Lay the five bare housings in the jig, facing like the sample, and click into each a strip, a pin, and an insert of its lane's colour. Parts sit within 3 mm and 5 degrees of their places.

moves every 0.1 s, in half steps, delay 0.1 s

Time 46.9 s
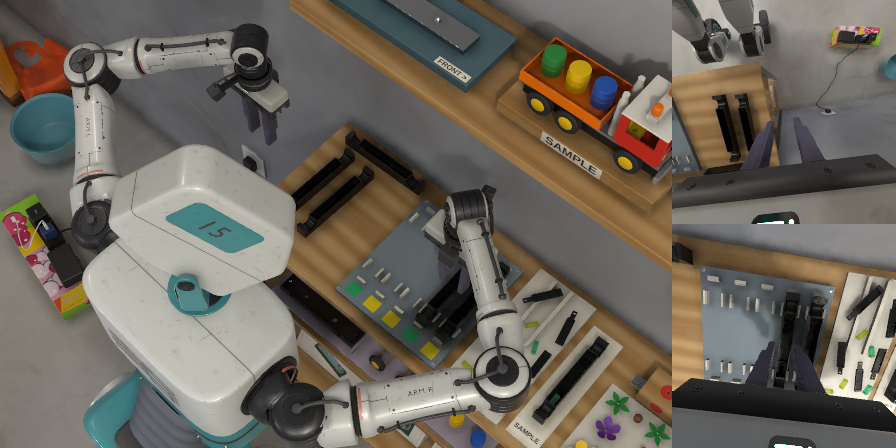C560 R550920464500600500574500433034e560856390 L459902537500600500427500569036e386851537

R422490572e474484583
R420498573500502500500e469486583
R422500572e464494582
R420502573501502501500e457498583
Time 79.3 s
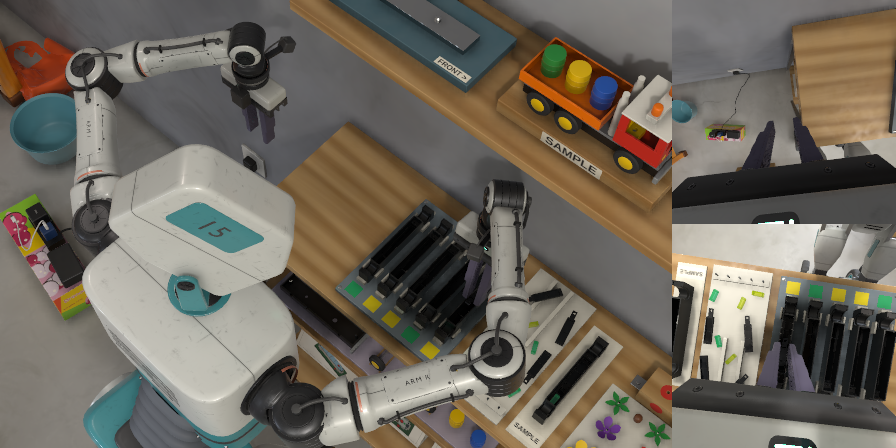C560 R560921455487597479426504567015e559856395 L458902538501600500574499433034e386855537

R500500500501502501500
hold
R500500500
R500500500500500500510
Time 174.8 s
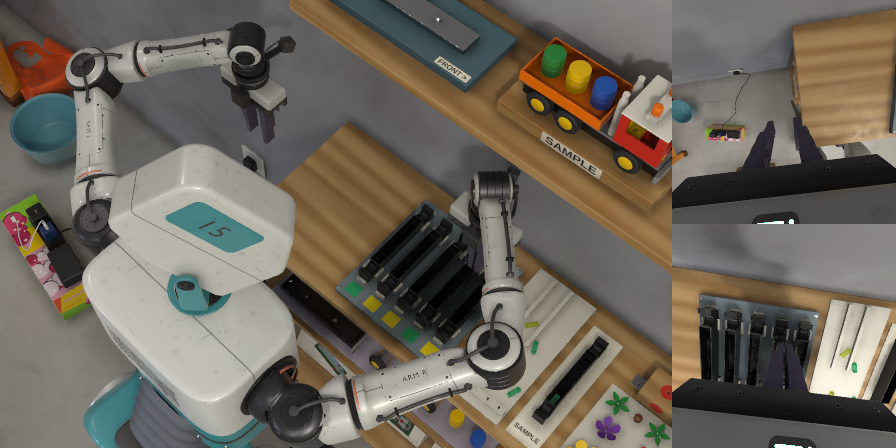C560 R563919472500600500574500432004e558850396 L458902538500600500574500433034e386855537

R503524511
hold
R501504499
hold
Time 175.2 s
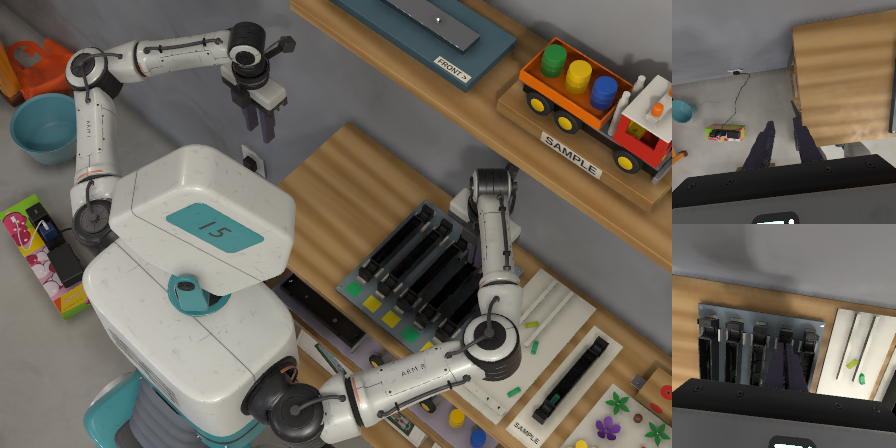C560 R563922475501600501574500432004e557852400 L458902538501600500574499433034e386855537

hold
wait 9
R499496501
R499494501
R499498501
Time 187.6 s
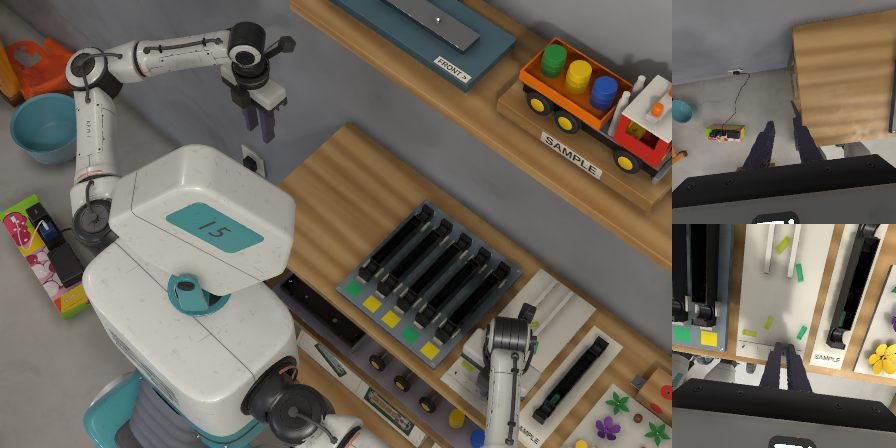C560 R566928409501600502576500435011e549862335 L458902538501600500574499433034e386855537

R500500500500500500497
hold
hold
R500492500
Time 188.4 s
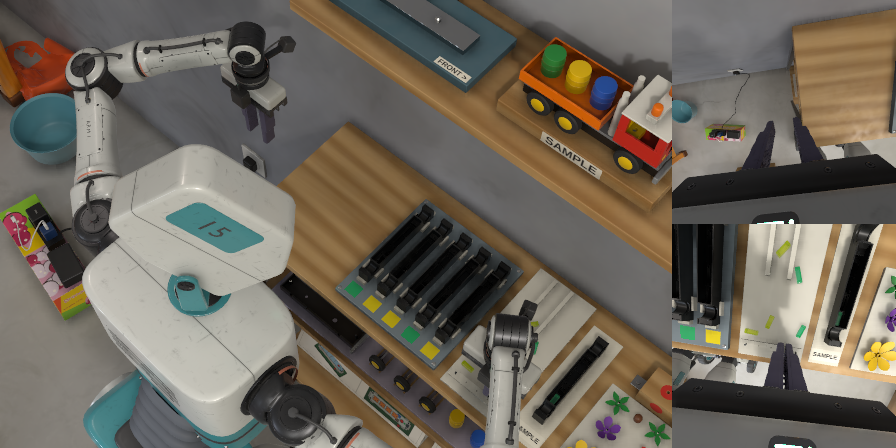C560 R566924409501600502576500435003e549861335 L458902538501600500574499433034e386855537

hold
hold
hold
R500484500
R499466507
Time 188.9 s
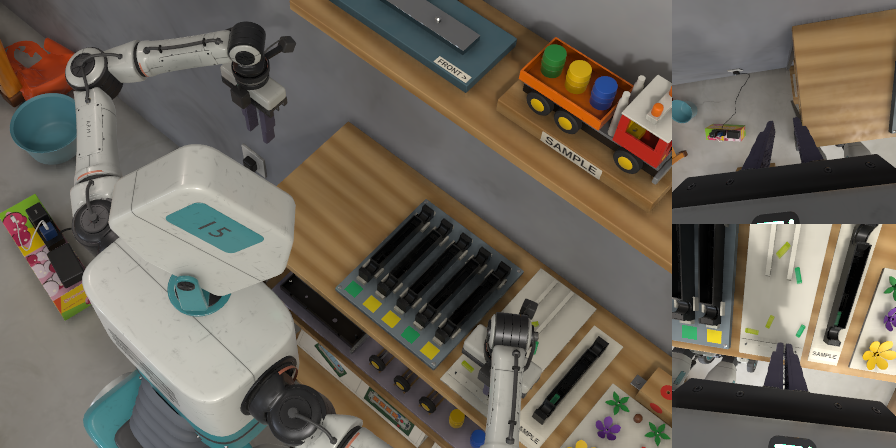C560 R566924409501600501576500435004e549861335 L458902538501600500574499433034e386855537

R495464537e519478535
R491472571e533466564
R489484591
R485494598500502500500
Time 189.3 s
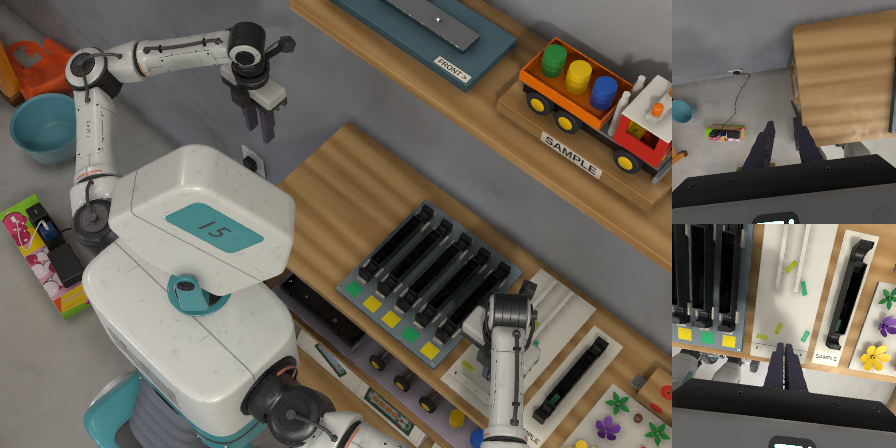C560 R565917417501600501576500435004e553857342 L458902538501600500574500433034e386855537

R485500601500502500500
R485500601
R485500601e513480597
R485500601501502499500e506480599
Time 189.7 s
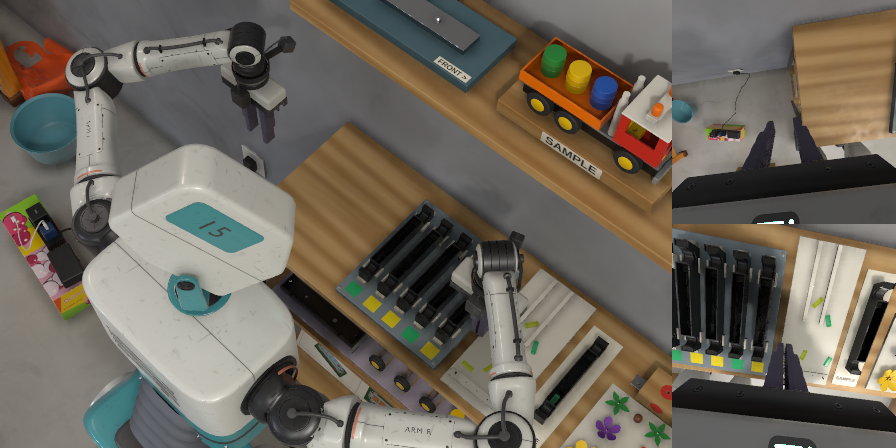C560 R561916439501600500575500434004e559852364 L458902538500600500574500433034e386855537

R487500601e500490599
R487500601e493494598
R486502599500500500500e486498599
R485502598e479498598
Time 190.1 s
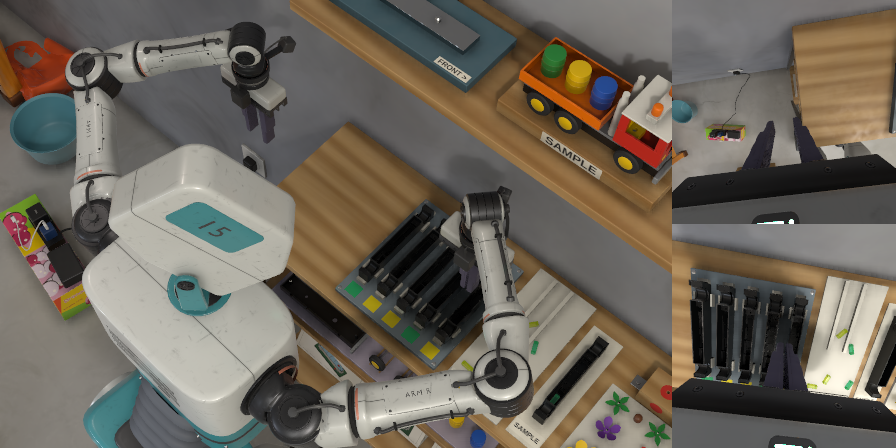C560 R558917462501600500574499433004e559849387 L458902538500600500574500433034e386855537

R487512590
R491524574501502499500
R496526543
R499522513
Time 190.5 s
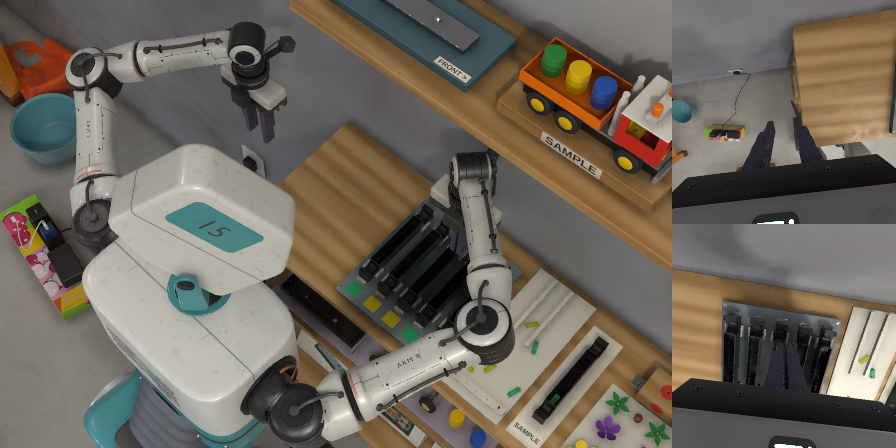C560 R555919482501600499574499433004e554850407 L458902538501600500574500433034e386855537

R503514500
hold
hold
hold
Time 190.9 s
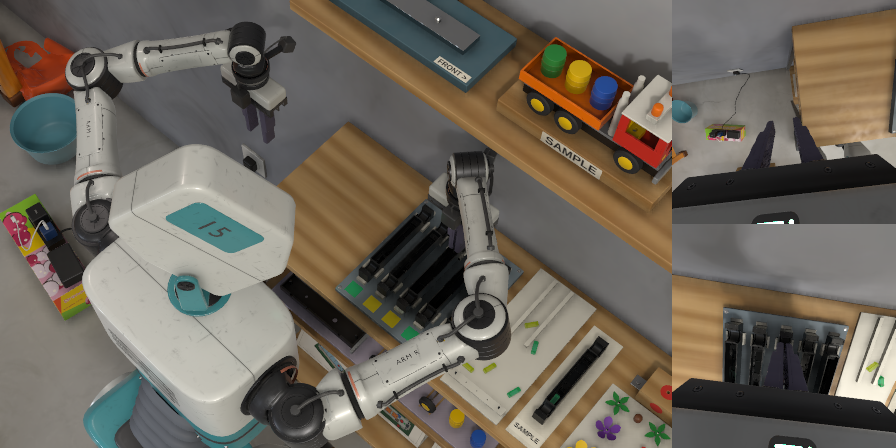C560 R555922484501600500574499432004e554852409 L458902538501600500574499433034e386855537

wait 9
R500496500501500501500
R500494500
R500498500
R500504500
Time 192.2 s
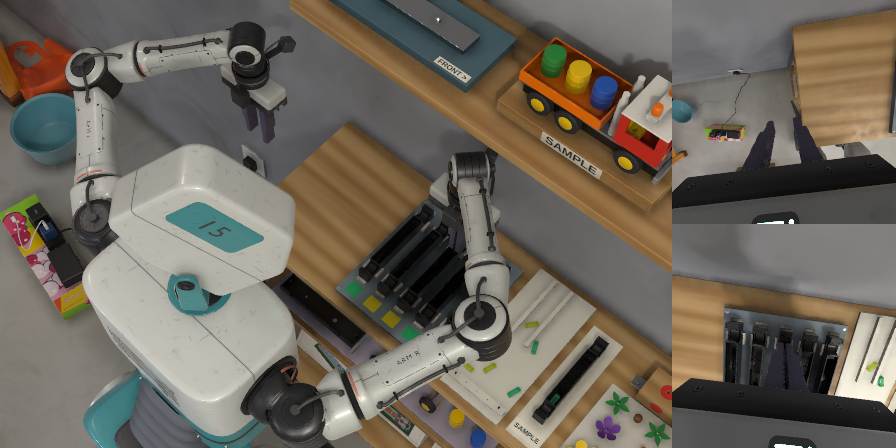C560 R555922483500600500574500432004e554852408 L458902538501600500574499433034e386855537

hold
hold
hold
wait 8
R500500500499506499500
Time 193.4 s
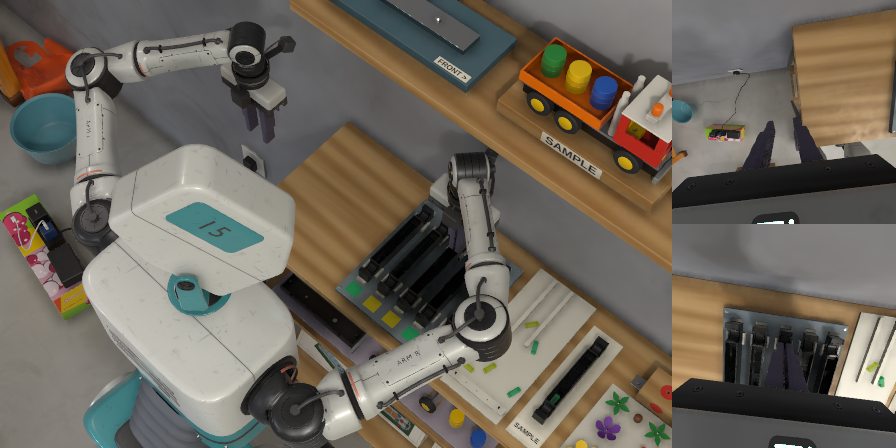C560 R555922483500600500574500432004e554852408 L458902538501600500574499433034e386855537

R500500500499510499500
R500500500500508500500
hold
R500500500500500500500
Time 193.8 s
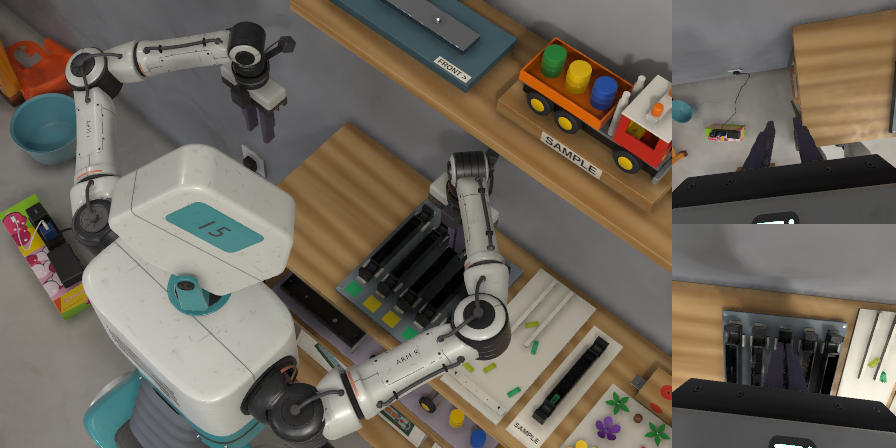C560 R555922483501600500570499429004e554852409 L458902538501600500574499433034e386855537

hold
hold
hold
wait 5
R500500500499496501500
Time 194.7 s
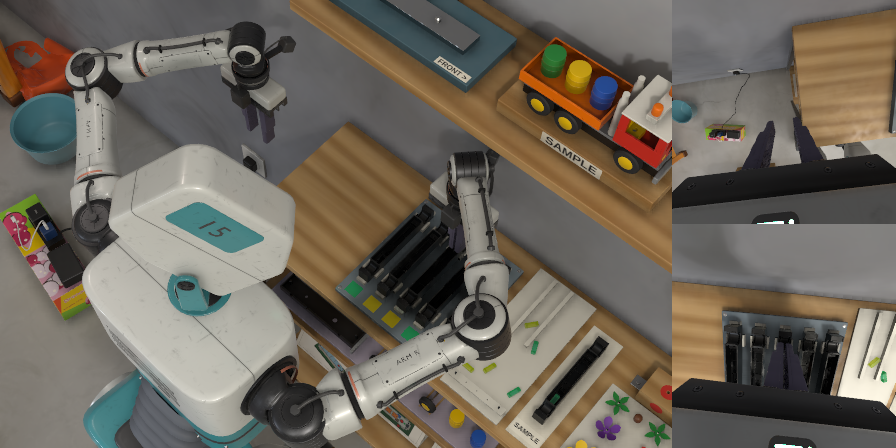C560 R555922483501600500570499429004e554852409 L458902538501600500574499433034e386855537

R500500500499494501500
hold
hold
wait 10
R500500500500498500500
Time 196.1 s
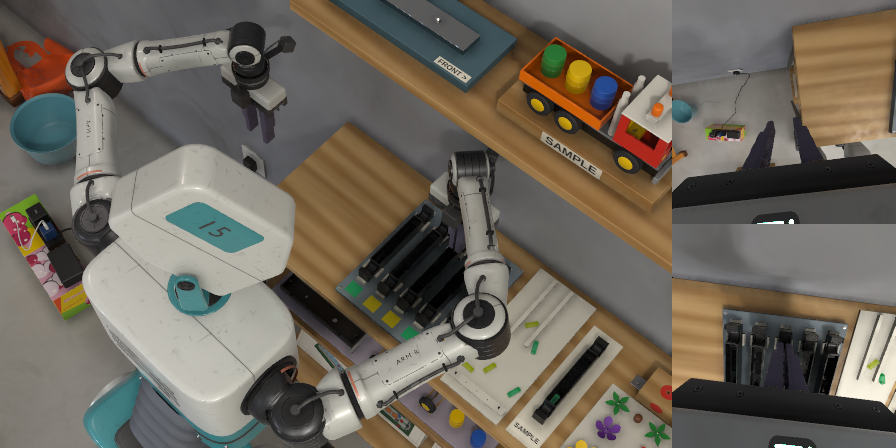C560 R555922483500600499572499431004e554852409 L458902538501600500574499433034e386855537

hold
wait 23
R500500500500500500510
hold
hold
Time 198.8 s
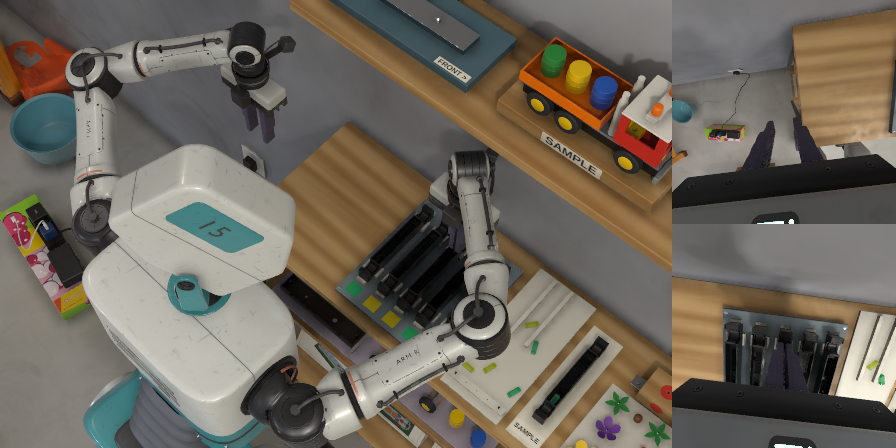C560 R555922483500600499573499431004e554852409 L458902538501600500574499433034e386855537

hold
hold
hold
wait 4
R498500490
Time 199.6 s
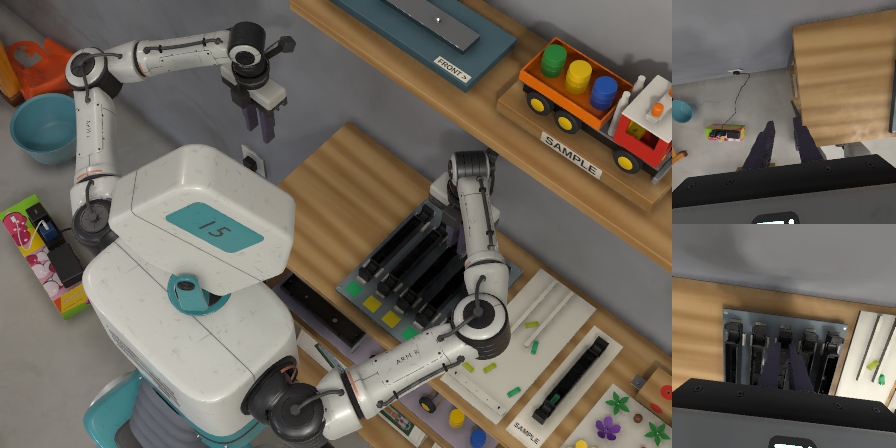C560 R555922483500600499573499431014e554852409 L458902538501600500574499433034e386855537

R498498479500498500500
R501496476501496501500
R499498480
R498502487
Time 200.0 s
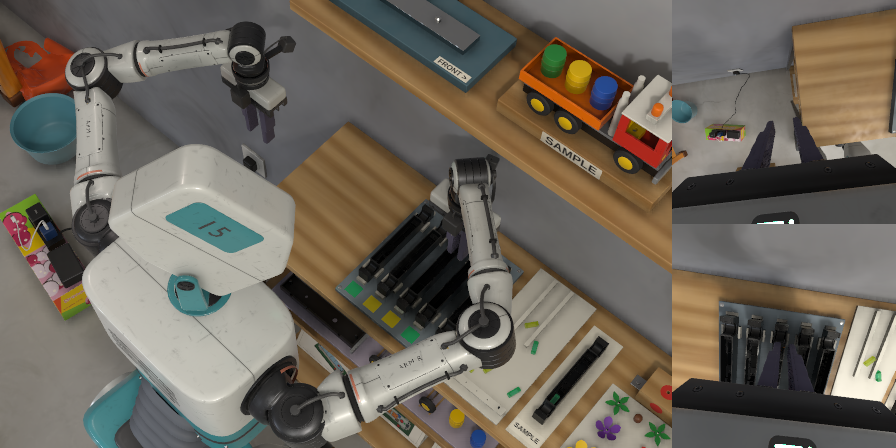C560 R555922479500600500574500432014e555852405 L458902538501600500574499433034e386855537

hold
R500504500
R500506500
hold
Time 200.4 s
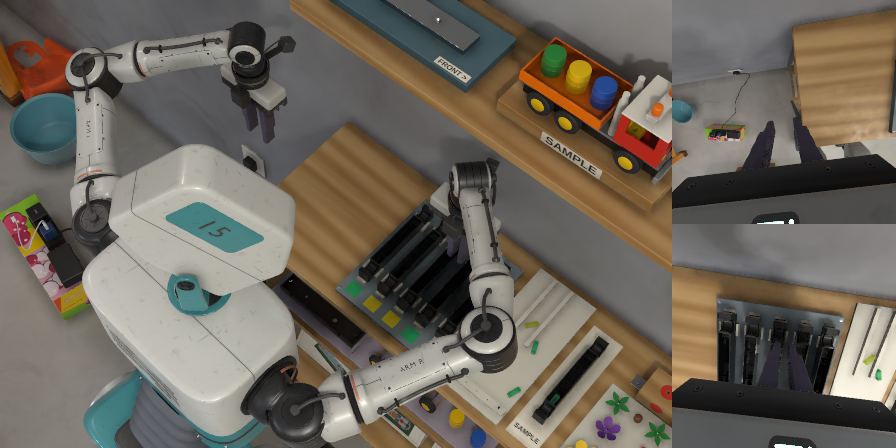C560 R554922478500600500574500432014e556852403 L458902538501600500574499433034e386855537

R500502500e499494501
R500504500
hold
hold
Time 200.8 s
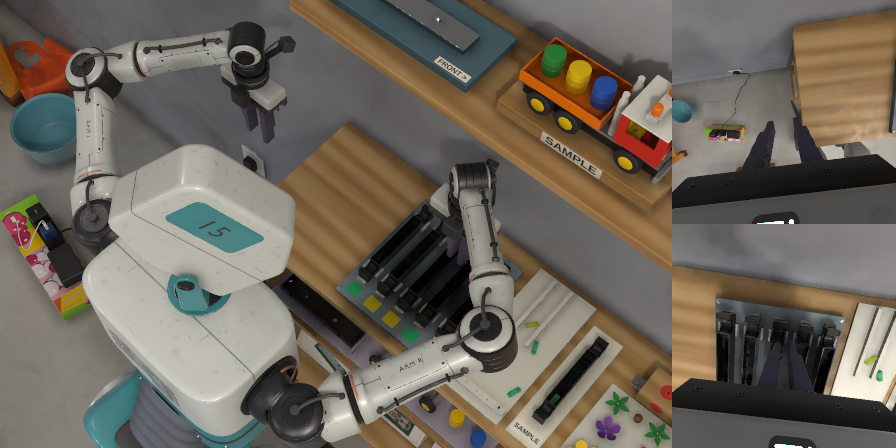C560 R554923478500600500574500432014e556851403 L458902538501600500574499433034e386855537

hold
R497500500
hold
hold
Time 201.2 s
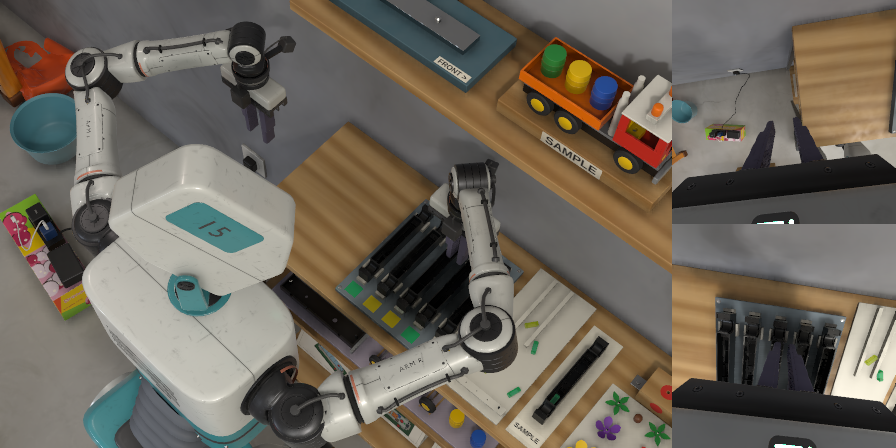C560 R554923478500600500574500432014e556852403 L458902538501600500574499433034e386855537

R497500500
R497502500
R500504500
R500508500
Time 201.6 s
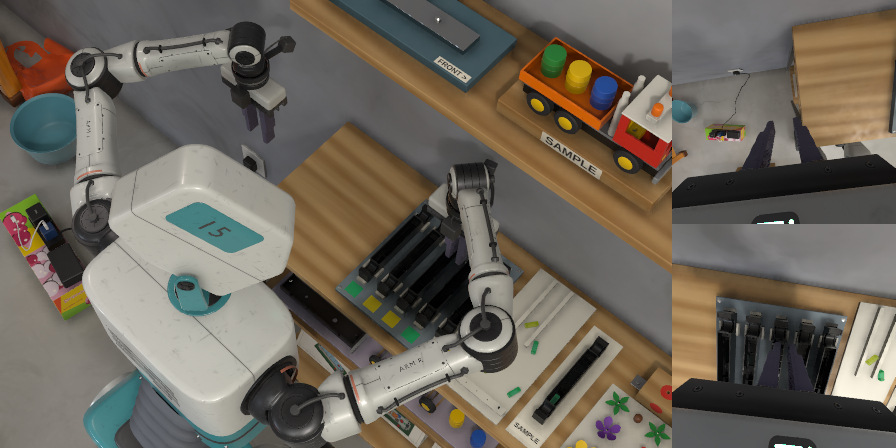C560 R554923478500600500574500432014e556852403 L458902538501600500574499433034e386855537

R500510500
R500512500
R500512500
R500508500
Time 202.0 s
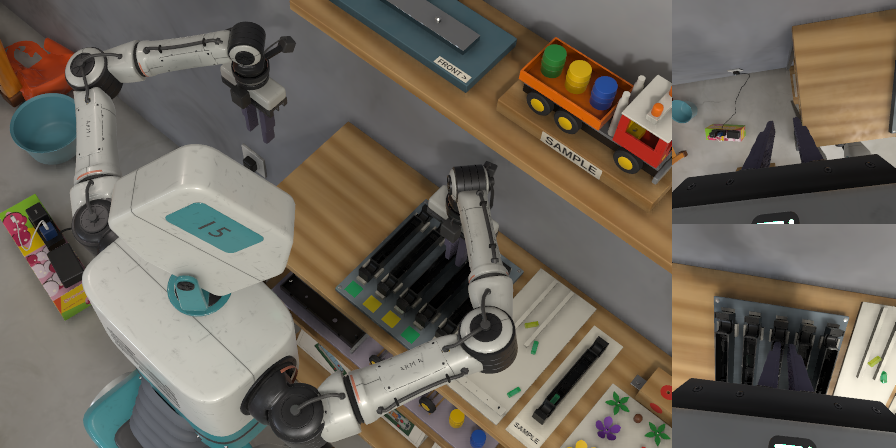C560 R554925478500600500574500432014e556852404 L458902538501600500574499433034e386855537

hold
hold
R500480500
R500458494
R499454460501500499500
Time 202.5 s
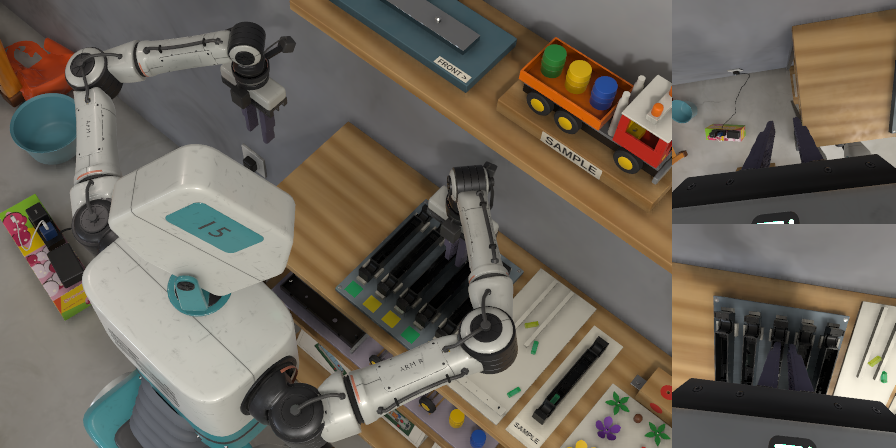C560 R554924478500600500574500432014e556852403 L458902538501600500574499433034e386855537

R498468421
R498482400e518486399
R497494395500500500500
R494500395500500500500
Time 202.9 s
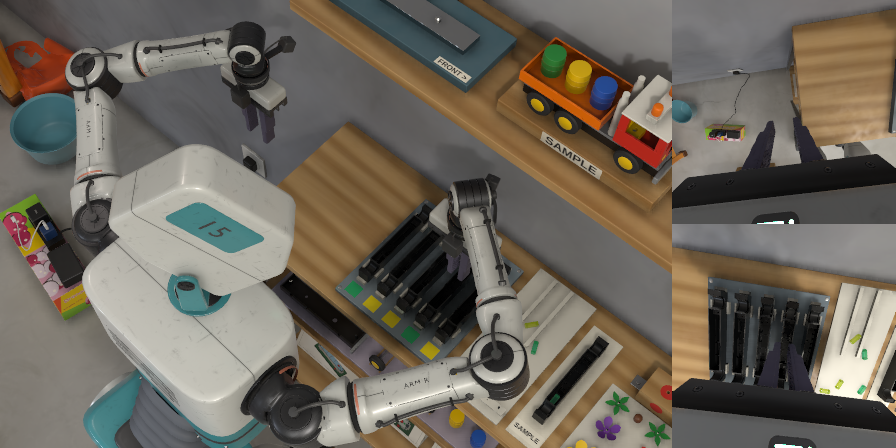C560 R554917463501600501574500432014e559848388 L458902538501600500574499433034e386855537

R495502394500500500500
R497500393500500500500
R497502393500500500500
R495512397
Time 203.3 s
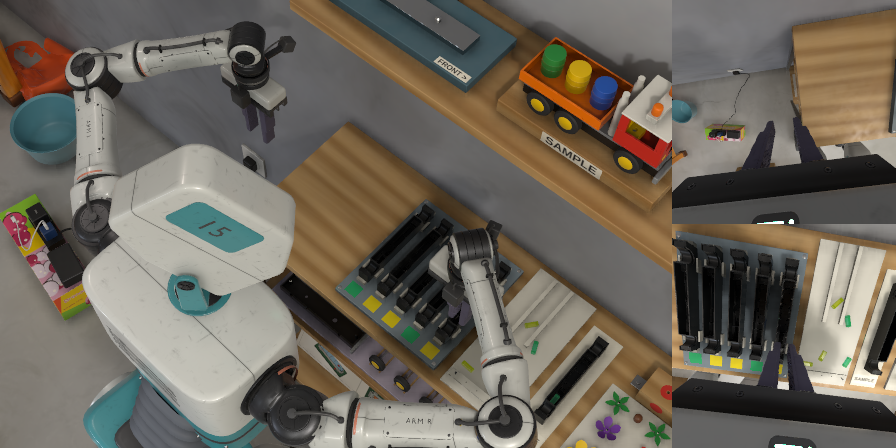C560 R553916440502600502574500432014e559851364 L458902538501600500574499433034e386855537

R496526408500500500500
R497540445
R499548483
R500540500
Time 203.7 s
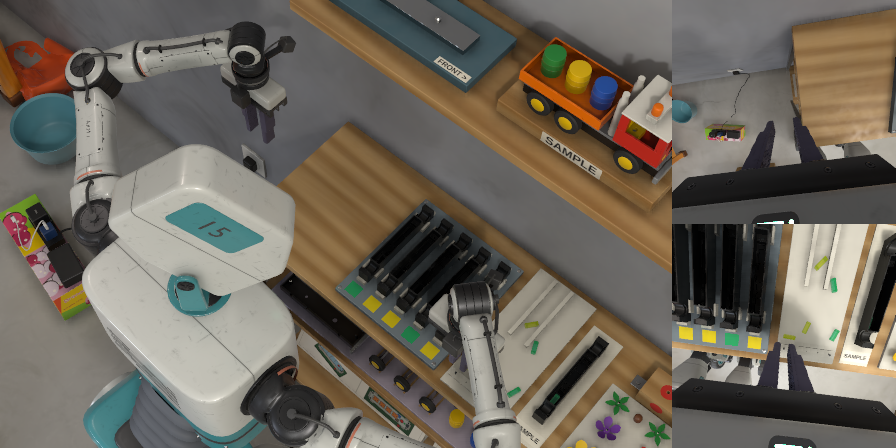C560 R552922422502600503574501432014e554857345 L458902538501600500574499433034e386855537

R500524500
R500510500
R500504500
hold
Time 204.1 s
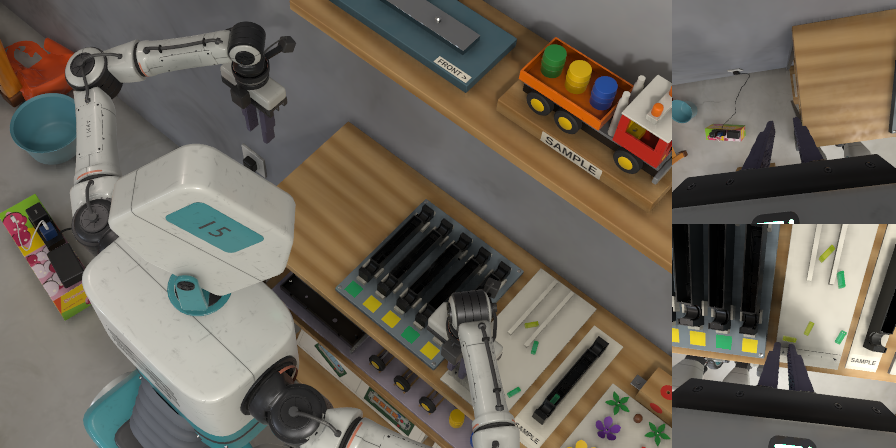C560 R552928422502600503574500432014e554859345 L458902538501600500574499433034e386855537

hold
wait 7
R501500501499502501500
R501500501499504501500
hold
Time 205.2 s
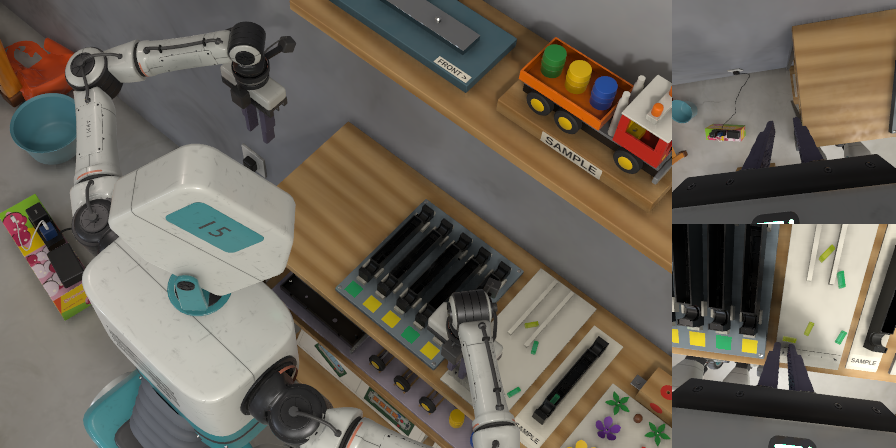C560 R552928422502600502573500432014e555859345 L458902538501600500574499433034e386855537

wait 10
R500500500500500500497
hold
hold
hold
hold
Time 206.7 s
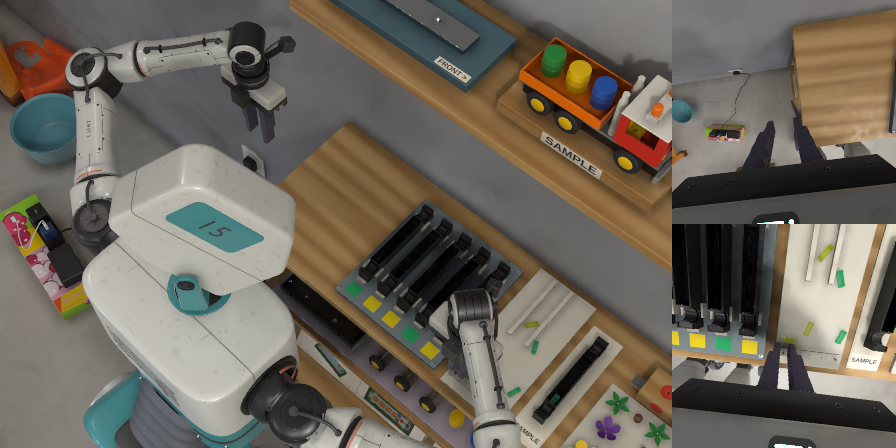C560 R552928422501600502572500431014e555859345 L458902538501600500574499433034e386855537

R500500500500500500497
hold
R500500500500500500497
hold
